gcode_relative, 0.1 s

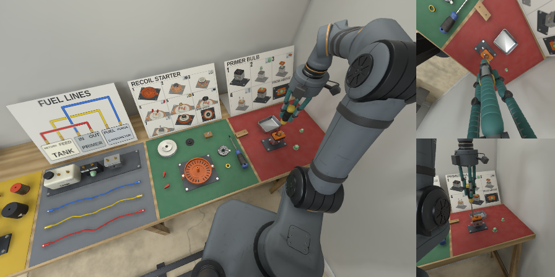R 542 34 240, -1 0 -100, 78 63 -1, 31. Camera 5 191 772, 51 18 -84, 33 -94 0

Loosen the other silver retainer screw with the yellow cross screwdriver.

G91 G1 X0.3 Y0.0 Z2.8 A-0.1 B0.1 C-4.9 S15.3
